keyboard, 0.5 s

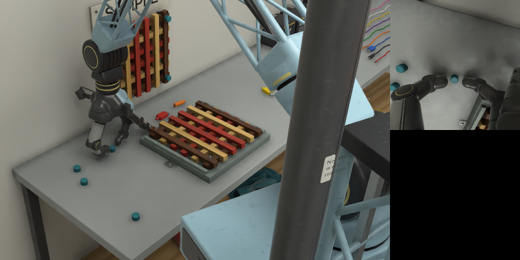R -201 826 1134, 0 100 -1, 52 1 85, 29, tips 0 -27 158, 30 125 157, 0 25 160, -30 122 160. Camera 1676, 1 56 83, 100 -2 0

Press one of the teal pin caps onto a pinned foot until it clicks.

> f1 s1 x1 thumb 0 1 0 middle 0 -1 0
